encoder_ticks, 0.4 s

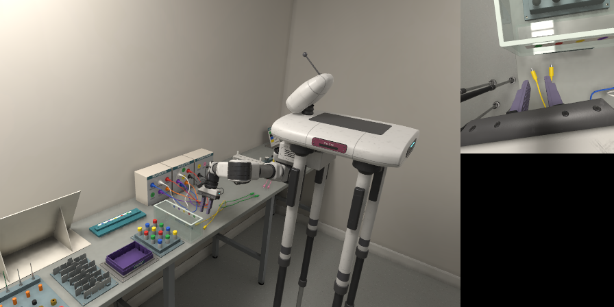R joints -89 108 104 133 100 83 40, 550 229 96, -3 35 -94, 100 10 0, 29. Torso joints 675. Base. Camera -394 1360 966, 54 -76 -35, -80 -60 6
1038,3272,3228,3558,3182,2998,2504,29,675,0,0,2048

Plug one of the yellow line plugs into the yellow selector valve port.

1009,3266,3223,3555,3174,3000,2503,29,674,0,0,2048
